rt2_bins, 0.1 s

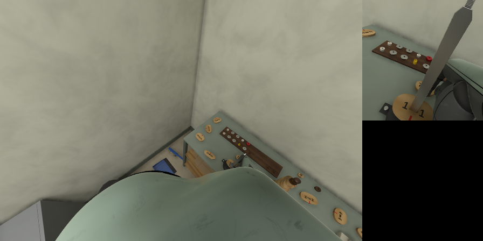R 38 -471 70, 28 1 -96, 1 -100 0, 37, tips 20 18 139, 20 94 141, 8 54 76, -13 51 68. Base. Head -40 54. Camera 86 -47 886, 46 -38 -80, -64 -77 0

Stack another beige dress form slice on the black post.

0 128 128 128 128 128 128 164 128 128 128 128 128 128 128 127 130 128 127 130 128 128 128 128 128
